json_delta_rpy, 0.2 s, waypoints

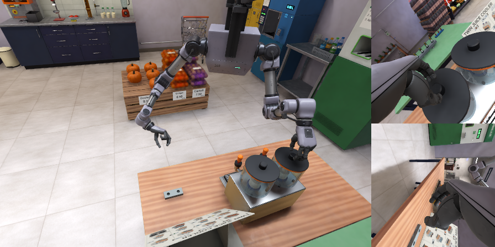R 399 -341 133, 67 38 -64, -50 87 0, 36, tips 15 21 125, 23 72 125, 5 72 126, -11 40 66, -27 38 59. L 545 350 384, 0 0 -100, -98 -18 0, 41, tips 15 -19 124, 23 -75 126, 5 -75 125, -11 -40 65, -27 -38 58. Base. Camera 1218 -66 1038, -76 -12 -64, -19 98 3

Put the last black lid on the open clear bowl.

{"right": {"position": {"x": 0.5, "y": 0.3, "z": 0.4}, "rotation": {"roll": 0.1, "pitch": -0.1, "yaw": 0.1}, "thumb": {"thumb_x": 0.2, "thumb_y": -0.4, "thumb_z": 0.0}, "index": {"index_x": 0.2, "index_y": 0.9, "index_z": 0.3}, "ring": {"ring_x": -0.1, "ring_y": 0.3, "ring_z": 0.2}, "little": {"little_x": -0.3, "little_y": 0.0, "little_z": -0.4}}, "left": {"position": {"x": -7.5, "y": 26.1, "z": 24.0}, "rotation": {"roll": 0.0, "pitch": 0.1, "yaw": 0.0}, "grip": 0.61, "thumb": {"thumb_x": 0.0, "thumb_y": 11.0, "thumb_z": 0.0}, "index": {"index_x": 1.0, "index_y": -10.0, "index_z": 0.0}, "middle": {"middle_x": 0.0, "middle_y": -11.0, "middle_z": 0.0}, "ring": {"ring_x": -0.2, "ring_y": 0.3, "ring_z": 0.9}, "little": {"little_x": 0.4, "little_y": 0.0, "little_z": 0.2}}, "base": {"forward": 0.6, "left": -0.4, "turn_left": 0.0}}
